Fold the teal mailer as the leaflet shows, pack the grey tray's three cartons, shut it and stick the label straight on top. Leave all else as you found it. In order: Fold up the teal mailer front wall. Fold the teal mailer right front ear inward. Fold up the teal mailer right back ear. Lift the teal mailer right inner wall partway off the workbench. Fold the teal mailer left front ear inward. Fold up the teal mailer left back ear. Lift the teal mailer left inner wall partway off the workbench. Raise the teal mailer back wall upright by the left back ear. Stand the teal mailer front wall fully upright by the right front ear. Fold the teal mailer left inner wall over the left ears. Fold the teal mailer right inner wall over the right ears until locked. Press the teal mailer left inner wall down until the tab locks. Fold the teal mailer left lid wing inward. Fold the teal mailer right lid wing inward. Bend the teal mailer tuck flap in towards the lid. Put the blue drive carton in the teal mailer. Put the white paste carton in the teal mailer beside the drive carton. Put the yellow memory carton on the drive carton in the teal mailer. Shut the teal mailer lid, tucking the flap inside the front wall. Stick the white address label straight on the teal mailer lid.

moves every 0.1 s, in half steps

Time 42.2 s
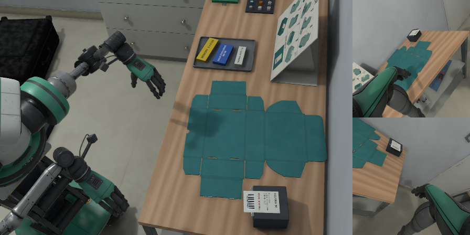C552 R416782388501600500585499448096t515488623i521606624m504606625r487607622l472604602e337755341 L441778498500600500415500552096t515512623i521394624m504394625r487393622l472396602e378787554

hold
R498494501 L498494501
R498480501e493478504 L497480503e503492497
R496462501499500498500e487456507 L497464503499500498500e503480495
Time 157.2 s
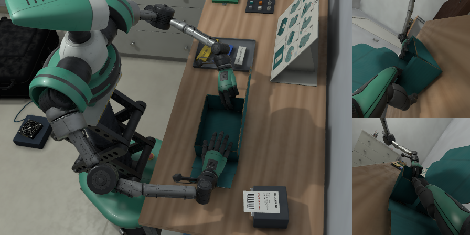C552 R499821441508586551532449580029t552605575i527643597m504653602r483645598l461624585e411774401 L522813502532589469521526594023t515466623i524429626m506428626r491464555l479461557e455773598

Lt502483494i498515496m500515495r499496505l501499498
Rt500499502 Lt501487495r499496504
Rt501499502 Lt499514504i500505500m500507499r499497510l500501503
Rt502499501l499497502 Lt498520505i500505500m500507499r499497512l500501504
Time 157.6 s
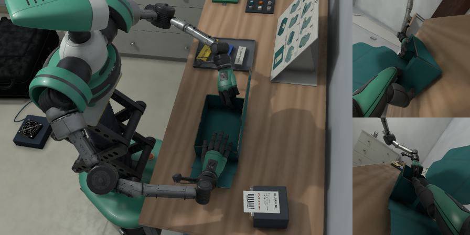C552 R499821441509586551532449580029t552605574i527643597m504653602r483645598l461624585e411774401 L522812502533590471520523595010t516456620i524431625m506430626r491463554l479460556e456772598

Rt500499502 Lt498520505m500508499r499496513
Rl499499501 L497512495512508499500t500507501i499508499m500511497r499495514
Rt499499502l500498502 L497520495518512497500t501500500i499510499m500512497r498494514
Rl500498502 L497524497519514495500t500498500i499511499m500514496r498493515
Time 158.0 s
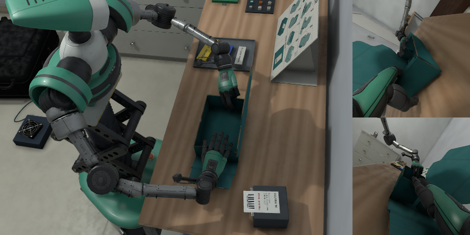C552 R499821441508586551532449580028t553605574i527643597m504653602r483645598l460622585e411774401 L523814502533591475520519596030t515473625i524428626m507427628r491466557l479461559e457772598

Rl499499501 L497524497517512495500t500503500i499508498m499511495r498491515
Rt499499503 L497518495i498510497m499513494r498490515
Li498512497m499515494r498489516
L492518492506510500500i498515497m499518494r498488515
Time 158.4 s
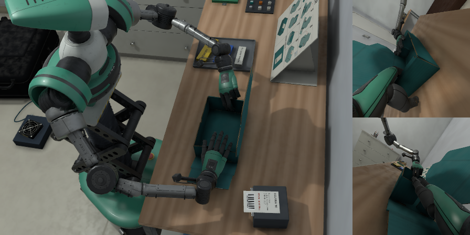C552 R499821441508586551532449580029t553605574i527643597m504653602r483645598l460622585e411774401 L523815503534591478521516596037t515475625i524424626m507423627r491465560l479461559e457772597

Rt498499503 L492518492i498516497m499520493
L492520492506512500500i498517497m499521493
L494520493506512500500i498518497m499522492r498489514
L494522493506510500500i498519497m499523492
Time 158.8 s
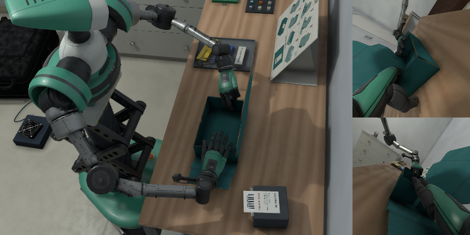C552 R499821441508586551532449580028t553605574i527643597m504653602r483645598l460622585e411774401 L523815502533591475521519596036t515476624i524425626m506424627r491465559l479461559e457773597

Rl500500501 L494522493506510500500i498520497m500524491r498489514
Li498521496m500524490
Rl501499501 L494522493510512499500i498521496m499525490
Rl501499501 Li498521495m498525489r499489514
